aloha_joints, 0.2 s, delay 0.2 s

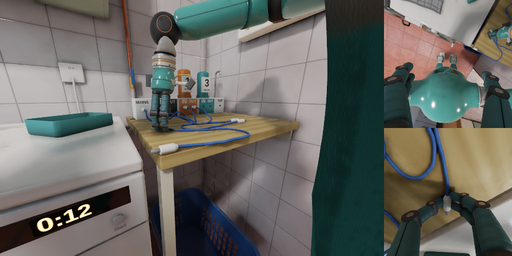R joints -38 123 62 117 106 -69 -80, 428 -308 868, 4 6 -100, -58 82 2, 12, tips 0 -17 146, 12 11 147, -12 12 147. L joints 167 43 -71 79 -40 115 -1, 304 -5 1259, 0 0 -100, 0 -100 0, 126, tips 0 75 145, 12 -74 147, -12 -74 147. Torso joints 374. Base. Camera 150 -75 947, 58 -78 -24, -80 -60 0
[2.911, 0.752, -1.234, 1.378, -0.696, 2.011, -0.016, 1.00, 0.000, 0.075, 0.145, 0.012, -0.074, 0.147, -0.012, -0.074, 0.147, -0.655, 2.140, 1.083, 2.034, 1.854, -1.206, -1.389, 0.09, 0.000, -0.017, 0.146, 0.012, 0.011, 0.147, -0.012, 0.012, 0.147, 0.374, 0.000, 0.000, 0.000]

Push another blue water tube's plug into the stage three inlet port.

[2.911, 0.751, -1.234, 1.376, -0.697, 2.013, -0.016, 1.00, 0.000, 0.075, 0.145, 0.012, -0.074, 0.147, -0.012, -0.074, 0.147, -0.663, 2.141, 1.078, 2.033, 1.860, -1.196, -1.394, 0.00, 0.000, 0.018, 0.125, 0.012, -0.014, 0.133, -0.012, -0.015, 0.133, 0.374, 0.000, 0.000, 0.000]
